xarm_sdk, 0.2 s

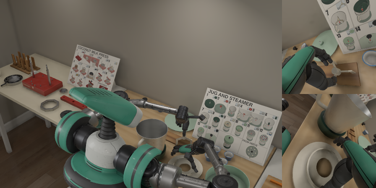R 407 -199 46, -1 0 -100, 22 98 0, 96, tips 15 -34 109, 21 127 109, 4 128 110, -12 128 107, -29 121 88. L 584 -96 92, -1 0 -100, -90 -43 1, 38, tips 15 -20 124, 24 -73 125, 6 -74 125, -10 -40 66, -21 -39 60. Base. Camera -666 -752 1234, 67 51 -54, 60 -80 -2
right.set_servo_cartesian([407.0, -199.4, 45.9, -179.9, -0.3, 167.2])
right.set_gripper_position(850)
right.move_thumb(15.2, -34.4, 109.1)
right.move_index(21.3, 127.0, 109.5)
right.move_middle(4.1, 127.9, 110.3)
right.move_ring(-12.4, 128.3, 106.8)
right.move_little(-29.4, 120.9, 88.4)
left.set_servo_cartesian([584.4, -95.5, 91.9, 179.6, 0.1, -64.4])
left.set_gripper_position(337)
left.move_thumb(15.0, -20.4, 124.4)
left.move_index(23.6, -73.3, 125.1)
left.move_middle(6.3, -73.6, 125.2)
left.move_ring(-9.9, -40.1, 66.2)
left.move_little(-21.4, -39.0, 59.8)
base.move(0.0, 0.0, 0.0)

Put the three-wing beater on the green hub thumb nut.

right.set_servo_cartesian([407.1, -199.4, 45.7, -179.9, -0.3, 167.2])
right.move_thumb(15.1, -33.7, 108.6)
right.move_index(21.3, 126.6, 109.5)
right.move_middle(4.1, 127.8, 109.9)
right.move_ring(-12.3, 127.4, 107.6)
right.move_little(-30.1, 121.3, 87.8)
left.set_servo_cartesian([586.3, -96.1, 73.5, 179.6, 0.1, -64.4])
left.set_gripper_position(338)
left.move_thumb(15.0, -20.2, 124.5)
left.move_index(23.6, -73.4, 125.1)
left.move_middle(6.3, -73.8, 124.9)
left.move_ring(-10.0, -39.6, 66.2)
left.move_little(-21.0, -38.7, 60.0)
base.move(-0.1, 0.1, 0.0)
